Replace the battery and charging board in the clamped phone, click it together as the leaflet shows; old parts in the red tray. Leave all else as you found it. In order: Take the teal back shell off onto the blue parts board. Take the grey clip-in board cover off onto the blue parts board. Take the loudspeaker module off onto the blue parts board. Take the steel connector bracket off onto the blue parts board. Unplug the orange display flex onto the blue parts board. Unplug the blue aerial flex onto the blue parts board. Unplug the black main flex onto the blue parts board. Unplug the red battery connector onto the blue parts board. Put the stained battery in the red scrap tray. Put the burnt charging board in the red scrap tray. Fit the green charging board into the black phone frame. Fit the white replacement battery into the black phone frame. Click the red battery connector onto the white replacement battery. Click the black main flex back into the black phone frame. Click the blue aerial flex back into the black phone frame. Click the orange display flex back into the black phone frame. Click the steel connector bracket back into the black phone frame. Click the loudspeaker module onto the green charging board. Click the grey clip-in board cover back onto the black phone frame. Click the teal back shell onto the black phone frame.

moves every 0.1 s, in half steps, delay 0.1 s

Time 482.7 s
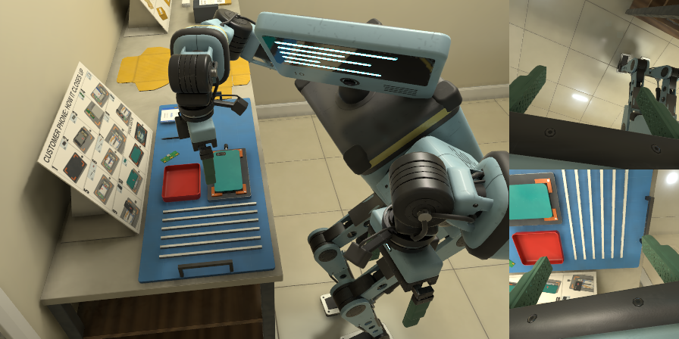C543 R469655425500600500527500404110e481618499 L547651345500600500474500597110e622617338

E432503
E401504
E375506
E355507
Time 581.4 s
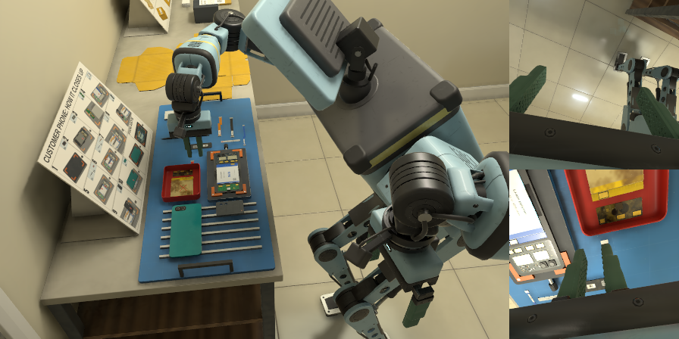C543 R451699484500600500400500491019e477642556 L547651344500600500474500597110e622616338

R491508505
hold
R500500500
hold
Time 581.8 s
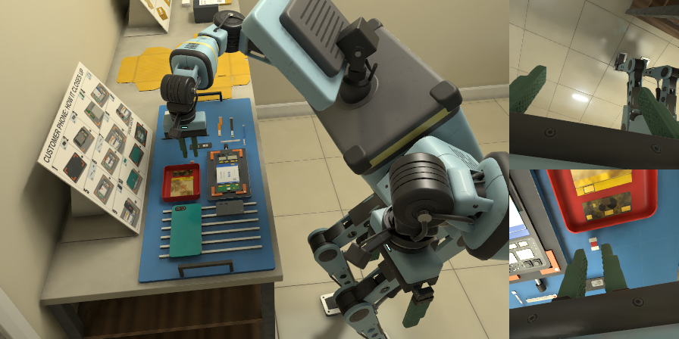C543 R448700485500600500400500491019e477643557 L547651344500600500474499597110e622617338

R500502500
R500516500
R502530499
R502532499
R500524500
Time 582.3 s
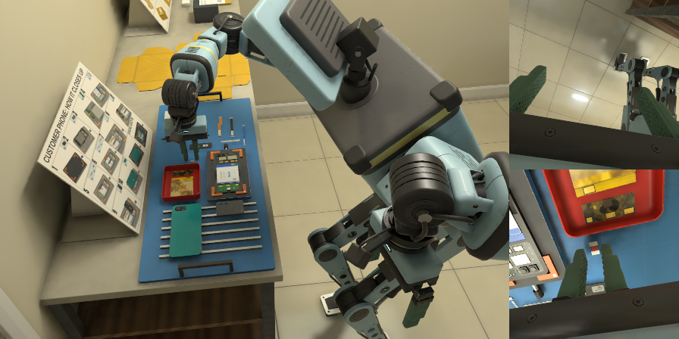C543 R448705485500600500400500491019e477644557 L547651344500600500474499597110e622617338

R500516500
R500512500
hold
R500502500
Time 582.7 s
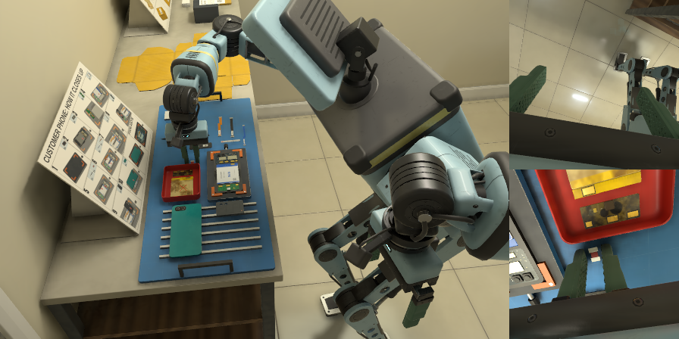C543 R448708485500600500400500491019e476646557 L548651344500600500474499597110e622617338

R500502500500500500481
hold
hold
hold
R500496500
